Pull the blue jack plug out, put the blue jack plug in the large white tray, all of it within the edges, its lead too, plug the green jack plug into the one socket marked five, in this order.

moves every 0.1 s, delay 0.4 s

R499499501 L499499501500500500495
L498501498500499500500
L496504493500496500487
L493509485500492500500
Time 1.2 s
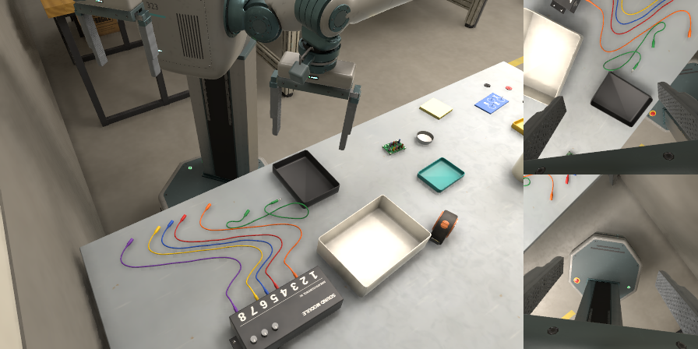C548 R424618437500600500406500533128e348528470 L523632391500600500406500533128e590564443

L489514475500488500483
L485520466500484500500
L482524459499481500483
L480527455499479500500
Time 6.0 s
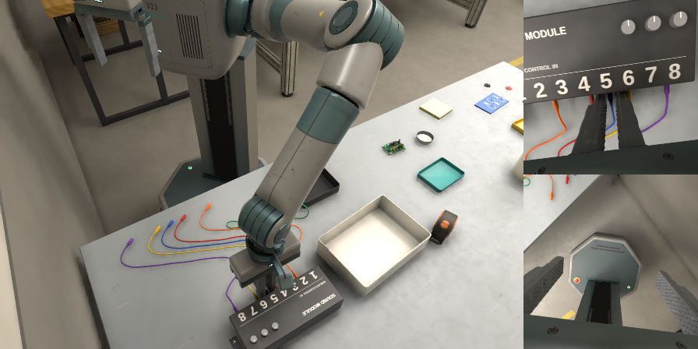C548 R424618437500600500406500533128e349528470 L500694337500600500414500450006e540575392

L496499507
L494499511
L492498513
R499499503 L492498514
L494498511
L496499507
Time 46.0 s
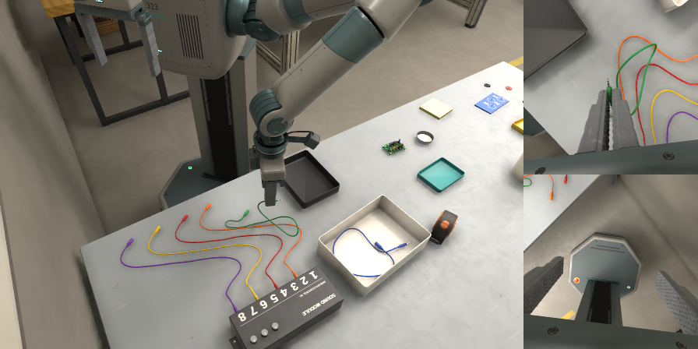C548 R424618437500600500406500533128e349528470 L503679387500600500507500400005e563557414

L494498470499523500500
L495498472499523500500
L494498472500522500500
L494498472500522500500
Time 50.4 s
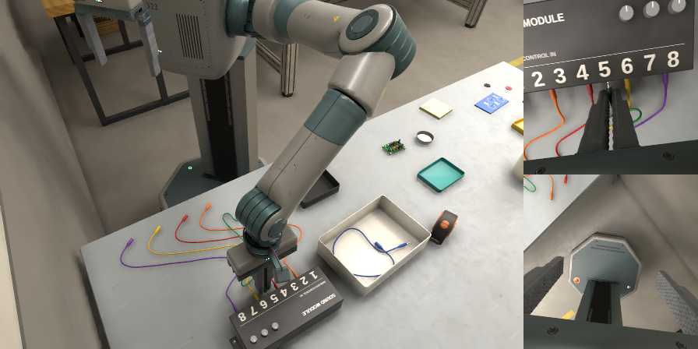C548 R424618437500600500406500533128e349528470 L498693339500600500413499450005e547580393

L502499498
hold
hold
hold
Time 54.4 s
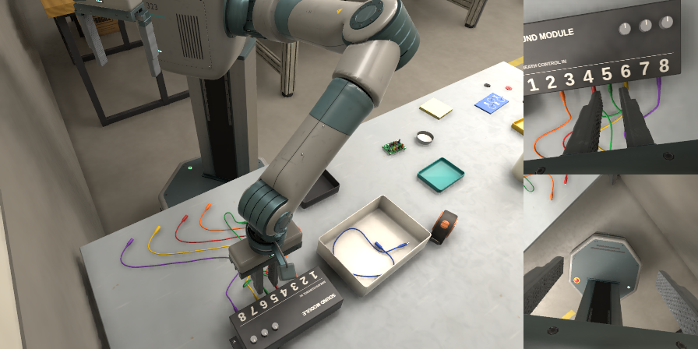C548 R424618436500600500406500533128e349528470 L499683337499600500413499450024e548577394

L494474510
L496485506501500500500
hold
hold
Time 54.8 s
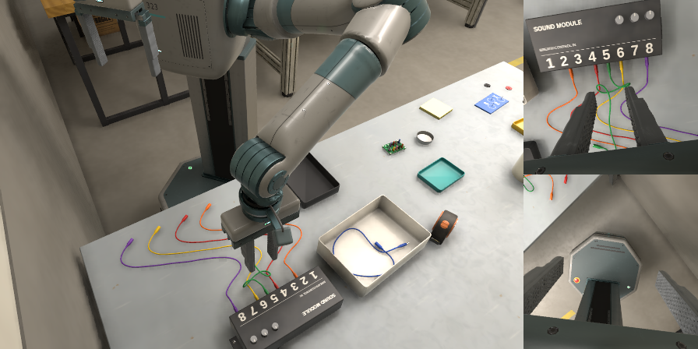C548 R424618437500600500406500533128e349528470 L497666341500600499413499450040e551568400

hold
hold
hold
hold
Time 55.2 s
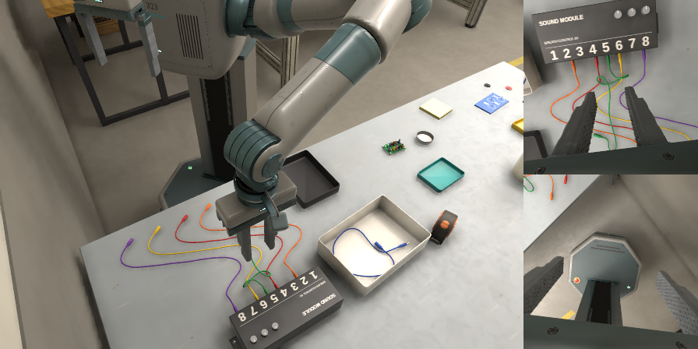C548 R424618437500600500406500533128e349528470 L496661343500600500413500450040e551564402

hold
hold
hold
hold
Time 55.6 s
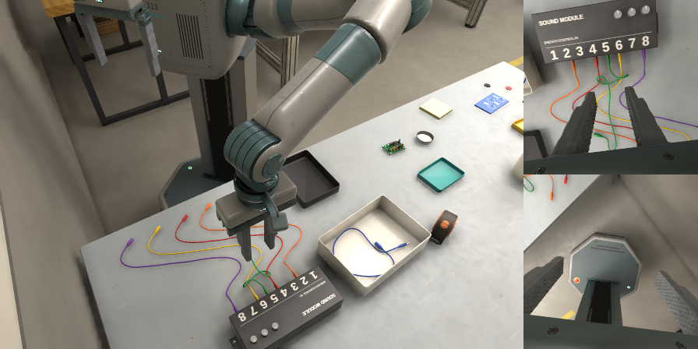C548 R424618437500600500406500533128e349528470 L496661343500600500413500450040e551564402

hold
hold
hold
hold
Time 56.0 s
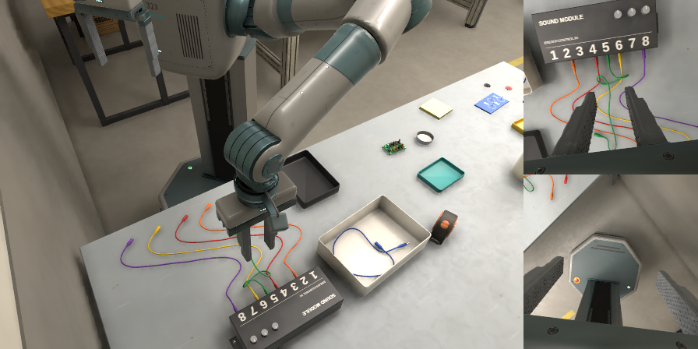C548 R424618437500600500406500533128e349528470 L496661343500600500413500450040e551564402

hold
hold
hold
hold
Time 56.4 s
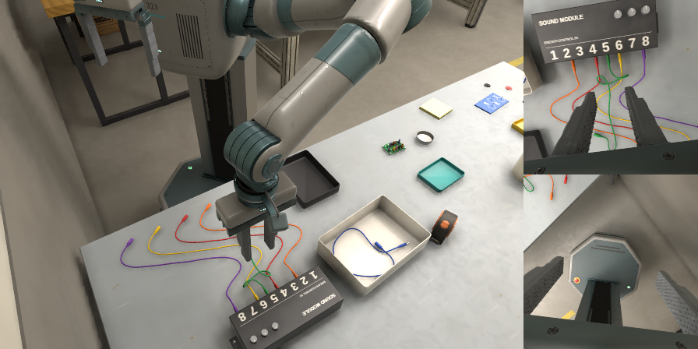C548 R424618437500600500406500533128e349528470 L496661343500600500413500450040e551564402

done
